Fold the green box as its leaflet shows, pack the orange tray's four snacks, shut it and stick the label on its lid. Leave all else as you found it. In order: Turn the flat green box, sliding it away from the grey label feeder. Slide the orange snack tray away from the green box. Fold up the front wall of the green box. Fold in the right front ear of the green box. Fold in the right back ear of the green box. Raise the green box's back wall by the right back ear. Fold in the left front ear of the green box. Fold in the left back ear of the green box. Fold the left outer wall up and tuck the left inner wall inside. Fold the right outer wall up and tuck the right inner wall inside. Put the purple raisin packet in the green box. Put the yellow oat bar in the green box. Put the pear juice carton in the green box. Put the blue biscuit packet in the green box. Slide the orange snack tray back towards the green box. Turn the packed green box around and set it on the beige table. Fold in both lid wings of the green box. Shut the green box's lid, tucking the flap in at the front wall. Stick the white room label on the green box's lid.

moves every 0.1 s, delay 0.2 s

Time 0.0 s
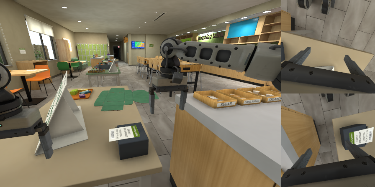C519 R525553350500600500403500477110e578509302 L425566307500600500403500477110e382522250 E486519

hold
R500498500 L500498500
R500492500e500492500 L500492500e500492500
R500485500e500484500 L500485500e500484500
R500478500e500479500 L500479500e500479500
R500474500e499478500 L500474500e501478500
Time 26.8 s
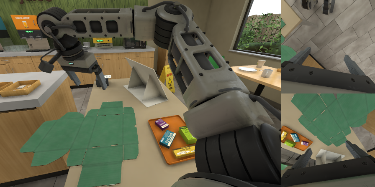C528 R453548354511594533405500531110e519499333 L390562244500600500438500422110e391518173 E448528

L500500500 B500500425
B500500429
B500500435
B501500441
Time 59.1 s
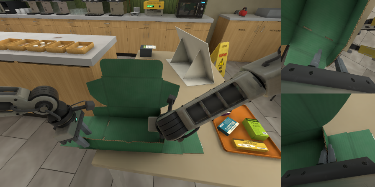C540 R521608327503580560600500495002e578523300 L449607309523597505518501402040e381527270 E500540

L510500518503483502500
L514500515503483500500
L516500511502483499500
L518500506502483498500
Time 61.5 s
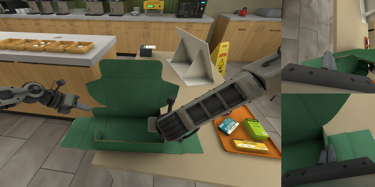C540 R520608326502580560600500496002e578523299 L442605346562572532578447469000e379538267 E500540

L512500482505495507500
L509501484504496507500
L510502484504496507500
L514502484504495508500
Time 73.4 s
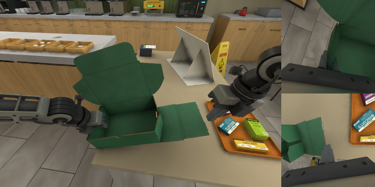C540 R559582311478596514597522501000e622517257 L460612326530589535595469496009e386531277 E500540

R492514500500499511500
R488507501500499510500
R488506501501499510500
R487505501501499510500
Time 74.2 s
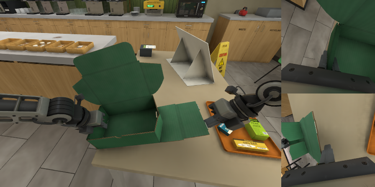C540 R552593311446583512584553505000e626527251 L460612325530589535595469495009e386531277 E500540

R468487502501499510500 L501501501501500501500
R467486502501499506500 L501501501501500503500
R470488502500500502500 L501501501501500505500
R474496501500501502500 L501501501501500506500
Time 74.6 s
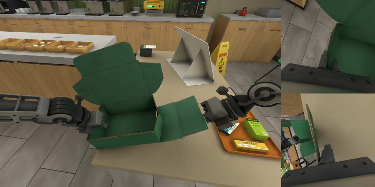C540 R541590312434575512576565508000e625528255 L460612325530589535595470495009e386531277 E500540

R476504501500501503535 L501500501502500508500e510495511
R479505500500500506500 L502500501502500509500
R477502499501500507540 L505501500502500510500
R481502500501501504531 L501501501501499510500
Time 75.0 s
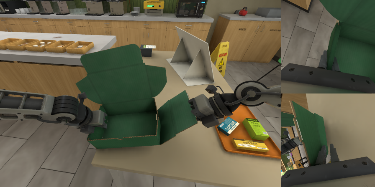C540 R530589313432572512573568506028e621526262 L460612326521591536598480494009e388529280 E500540

R481504499501501500500 L500502500502499512500
R483510500500502496500 L500507501502500511500
R484512501500502492490 L500512501502500509500
R485511501499502487500e476483528 L500512501503499507500
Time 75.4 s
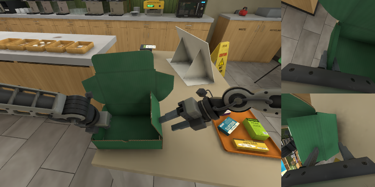C540 R522591312429570514571571506064e618527268 L461612325509593536600492494009e394528285 E500540

R487508502499503482495e473483528
R491506503499504480500e469480527
R495506504500504480500e467478524
R498506505500503480500e467479521
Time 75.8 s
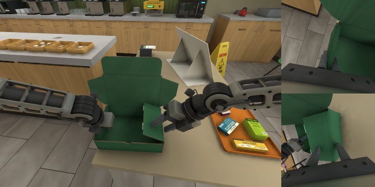C540 R516595313446583515584555503052e608520280 L461613326502594535600500494009e399528289 E500540

R500506505501503480497e465481519
R500506505501504480500
R500507507502504481493
R501510509504504481500
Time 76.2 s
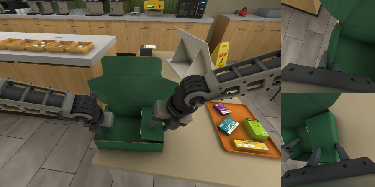C540 R515597314473595517596528499049e594511289 L461613326502594535600500494009e399528289 E500540

R501516512506503483496
R503531518510502489500e472517515
R505542523514501495487e490537514
R507531517511501499500e501532508 L500512500503501500500
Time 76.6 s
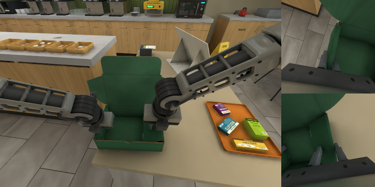C540 R516601317500597525600502495041e577507296 L461613326502594535600500495009e399528290 E500540

R505514508506501500485
R507504504
R508503504501500499490
R508502503500500498490
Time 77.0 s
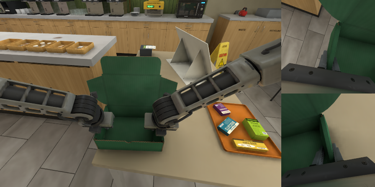C540 R518610322501593537600501494026e575517300 L461613326501593535600501496009e399528290 E500540

R508501503500501497490e507504499
R507501503500501497490
R506502503500501498491
R505502503500501498492
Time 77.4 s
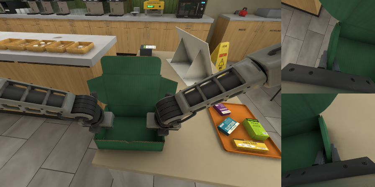C540 R519610322500593537600502495017e578518299 L461612326501593536600500496009e399528290 E500540

R504502503500501498493
R503502503500501498493
R502502503500501498495
R502502503500501499495
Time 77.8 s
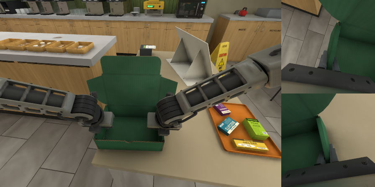C540 R520610322501593537600501494010e579518299 L461612326501593536600501496009e399528290 E500540

R502503503500501499497
R502506503
R502509503
R502513503
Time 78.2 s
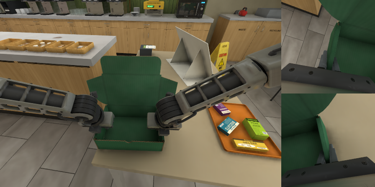C540 R520610322502593537600500495009e578518299 L461612326501593536600501496009e399528290 E500540

R502516503500501500507
R502518502
R502516502e501515502
R502516502501501500507e501515502
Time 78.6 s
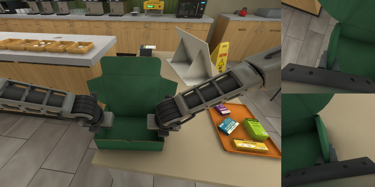C540 R520612322502593537600500494010e578520299 L461613326501593536600501496009e399528290 E500540

Re498511502
hold
hold
R502506503 L500505500
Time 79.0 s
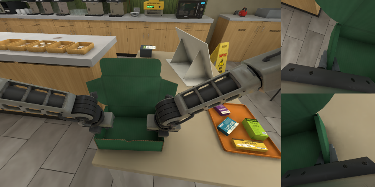C540 R520613322502593536600500494010e578522300 L461613326501593536600500496009e399528290 E500540

R502499503502500499522 L500500500502501499523
R502497503 L500498500
R501499503503501500500
L500500501502501500500
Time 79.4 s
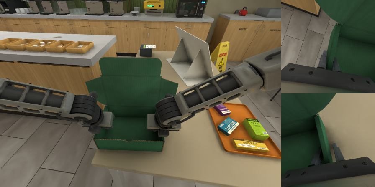C540 R520612322502593536600500494032e579521299 L461612325502593535600500495026e399528289 E500540

R501496500501500500500 L500499501
R501473500 L500492500
R503450499500498500540 L500483500
R515450494499491499540 L500479500e497486496
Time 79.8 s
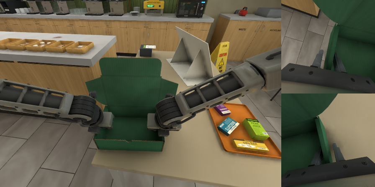C540 R520610322503593537600500494032e579520298 L461611325502593537600500494032e398528288 E500540

R530465490498483497531 L500478500e498485496
R542483486496477496500 L500479500
R546496485496474495500 L500479500
R546502488496472496500e554522458 L498480500
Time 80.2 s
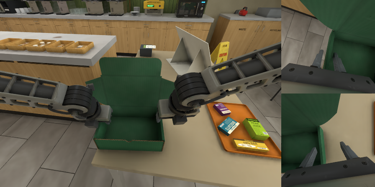C540 R529591319498593536599497512077e591508290 L461602325502593537600500494032e397522287 E500540

R546503494496472496500e548530457 L495480500
R544505506496472495500e535525464 L490483499
R541506518497472495500e520520476 L485487498
R540507525496472495500 L481492497500499500500
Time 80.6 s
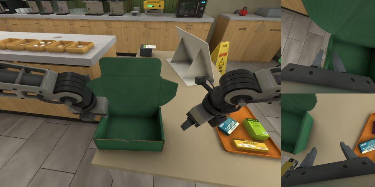C540 R549591315491596528586493551077e614515271 L459593325502593537600500494032e394518284 E500540

R540507528496471495500 L480495497
R539506529497471495500 L479497497
R539506529497472495500 L479497497
R539506529497472495500 L479497497
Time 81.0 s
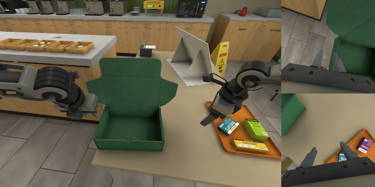C540 R567594326488598517557493582077e620521264 L451590324502593538600500495032e388517277 E500540

R539506529497471495500 L479498497
R540506528497471495500 L479498497
R540506528497472495500 L479497497500499500500
R541506529497472495500 L478497497
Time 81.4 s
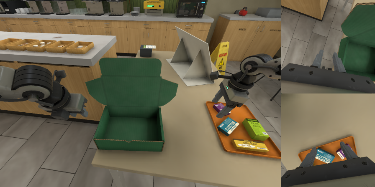C540 R584597339489599507518495598077e617523269 L442588323502593538600500495032e381519268 E500540

R538505528497474495500 L480498497
R524504517498483497500 L488499498
L496500499
R502500501
